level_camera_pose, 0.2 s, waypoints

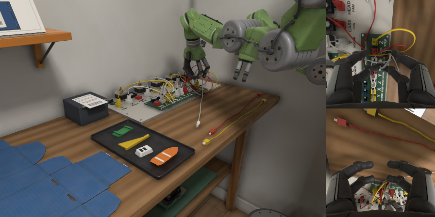R 343 327 1049, -17 99 -1, -36 -7 -93, 27, tips 19 -21 130, 18 22 131, -18 21 131, -18 -21 130. L 156 324 1100, 16 97 20, 77 0 -64, 48, tips 19 32 147, 18 -33 146, -18 -9 143, -18 7 143. Base. Camera 416, 1 41 91, 100 -1 0
R586582512483599499464493407027t500500500i500500500m500500500r500500500 L539581525516597520577500436048t500500500i500500500m500500500r500500500 B500500500

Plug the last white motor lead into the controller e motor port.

Lm500516492r500482490
